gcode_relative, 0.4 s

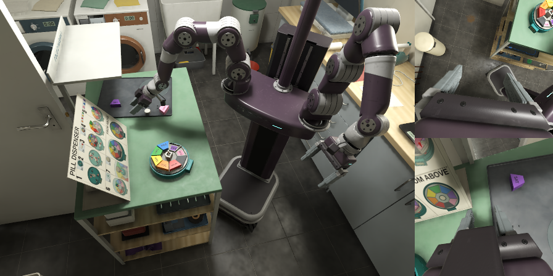R 334 -605 93, 46 -53 -71, -76 -65 0, 49. L 350 259 308, 33 -29 -90, -64 -77 1, 94. Base. Camera 912 164 1009, -54 -30 -79, -54 84 4

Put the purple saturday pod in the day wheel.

T1 G91 G1 X-27.4 Y-83.9 Z-14.0 A-0.3 B-0.2 C-2.8 S52.0
T2 G91 G1 X-0.1 Y-0.3 Z0.1
